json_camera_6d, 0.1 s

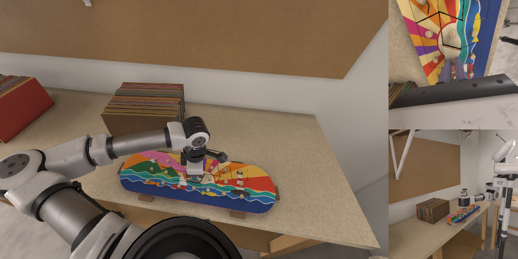R 1 159 591, 0 68 73, -1 73 -68, 10. Base. Head -10 47. Camera 594, 0 -68 -73
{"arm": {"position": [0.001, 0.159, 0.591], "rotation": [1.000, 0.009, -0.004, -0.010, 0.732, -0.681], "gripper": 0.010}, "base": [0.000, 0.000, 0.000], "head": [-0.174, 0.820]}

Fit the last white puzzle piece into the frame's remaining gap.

{"arm": {"position": [0.001, 0.160, 0.594], "rotation": [1.000, 0.009, -0.005, -0.010, 0.732, -0.681], "gripper": 0.000}, "base": [0.000, 0.000, 0.000], "head": [-0.172, 0.820]}
